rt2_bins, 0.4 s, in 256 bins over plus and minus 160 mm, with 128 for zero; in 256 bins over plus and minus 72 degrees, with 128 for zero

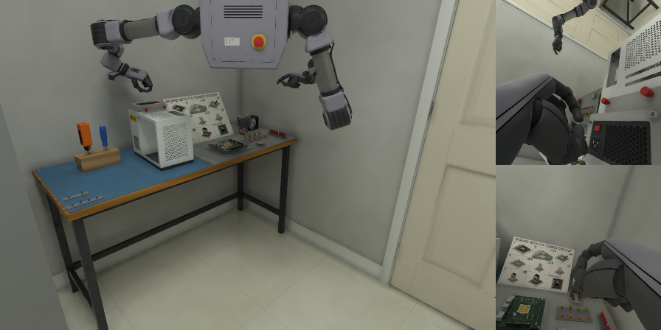R 418 -141 1111, 13 60 -79, 75 46 47, 0, tips 33 78 95, 26 110 121, 5 40 64, -11 38 58, -27 36 55. L 380 564 1090, 40 -24 -88, 5 97 -25, 0, tips 15 -36 108, 22 -54 109, 5 -43 71, -11 -41 62, -27 -38 57. Base. Camera -1154 -150 1353, 92 11 -38, 13 -99 1

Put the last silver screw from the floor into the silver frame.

0 128 128 128 128 128 128 255 128 128 128 128 128 128 128 128 128 128 128 128 128 128 128 179 119 117 134 107 133 254 128 128 128 128 128 128 128 128 128 128 128 128 128 128 128 128 128 128
